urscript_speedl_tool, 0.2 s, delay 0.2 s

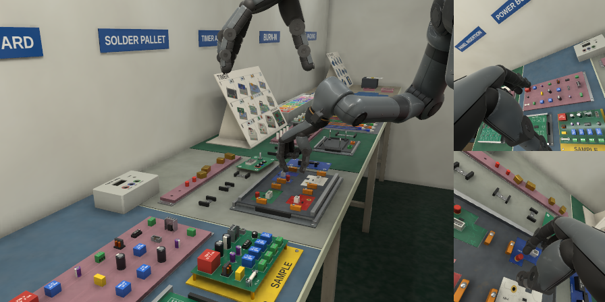R 182 345 964, 7 100 -7, -80 10 60, 16, tips 17 24 123, 26 69 125, 6 43 74, -13 40 65. L 59 39 567, 0 100 0, 100 0 -3, 96, tips 17 13 122, 29 -106 123, 6 -107 125, -18 -107 121. Base. Camera 401, 0 30 96, 100 1 0

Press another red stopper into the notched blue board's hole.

speedl(in_tool([0.000, 0.015, 0.036, 0.00, 0.00, 0.00]), a=5) # right
rq_move(213) # right
set_thumb([0.000, 0.000, 0.000]) # right
set_index([0.000, 0.000, 0.000]) # right
set_middle([0.000, 0.000, 0.000]) # right
set_ring([0.000, 0.000, 0.000]) # right
speedl(in_tool([0.000, 0.000, 0.000, 0.00, 0.00, 0.00]), a=5) # left
rq_move(0) # left
set_thumb([0.000, 0.000, 0.000]) # left
set_index([0.000, 0.000, 0.000]) # left
set_middle([0.000, 0.000, 0.000]) # left
set_ring([0.000, 0.000, 0.000]) # left
set_base([0.000, 0.000, 0.00])
